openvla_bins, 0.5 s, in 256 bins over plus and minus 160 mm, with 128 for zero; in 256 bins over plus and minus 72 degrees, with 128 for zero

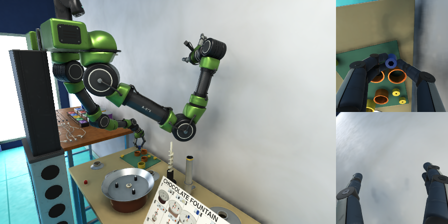R 132 -326 958, -2 -55 84, 64 -65 -41, 126, tips 0 -75 146, 12 74 147, -12 74 147. L -253 303 1657, -2 96 28, 87 -12 47, 16, tips 0 17 145, 12 -17 147, -12 -15 146. Base. Camera 810, 2 -96 -28

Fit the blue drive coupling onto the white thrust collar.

128 128 128 128 128 128 255 128 128 128 128 128 128 128 128 128 131 103 85 124 148 136 2 128 127 128 128 128 128 128 128 128 128 128 128
